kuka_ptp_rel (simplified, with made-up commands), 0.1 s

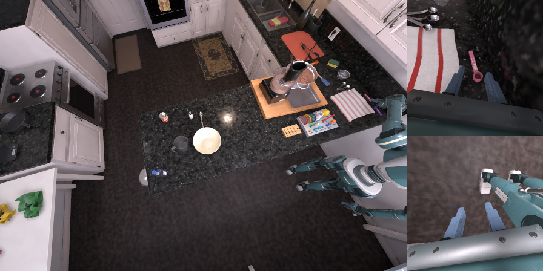R joints 2 27 -114 25 30 19 -113, 3 -334 478, -8 26 -96, -21 94 28, 40. L joints 89 38 -126 67 -134 70 118, 617 469 962, 36 73 -58, 90 -44 1, 41. Torso joints 485. Base. Camera -1187 526 2173, 11 31 -94, 89 -46 -4

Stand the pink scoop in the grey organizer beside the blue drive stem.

R: PTP_REL {A1 -0.04, A2 -0.07, A3 0.00, A4 -0.16, A5 0.00, A6 0.10, A7 0.02}
L: PTP_REL {A1 -1.08, A2 -0.27, A3 0.13, A4 -2.42, A5 -0.05, A6 -1.87, A7 -0.87}
